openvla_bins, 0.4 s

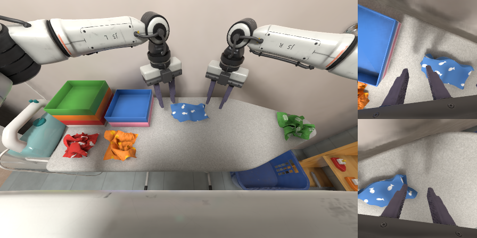R 157 -70 525, -5 62 78, 89 38 -25, 48. L -50 -73 510, 5 62 78, 87 -41 27, 43. Base. Head 0 55. Camera 1342, 0 -57 -82

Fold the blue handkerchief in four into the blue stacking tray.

131 130 122 121 156 175 88 132 132 127 120 103 86 85 128 128 128 128 128
